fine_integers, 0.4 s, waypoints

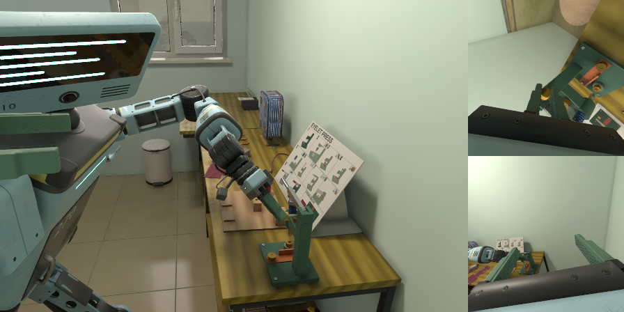R 330 -392 1318, 93 37 -7, 37 -93 2, 110. L 623 -10 977, 65 -39 -65, -13 79 -60, 18. Base. Camera 512 -693 1431, -1 92 -40, 100 1 1
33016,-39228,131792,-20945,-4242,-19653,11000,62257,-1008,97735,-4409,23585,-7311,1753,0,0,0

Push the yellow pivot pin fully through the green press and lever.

33238,-39233,131745,-20958,-4241,-19634,11000,64458,-591,97729,-4451,23439,-7273,0,-15,0,0
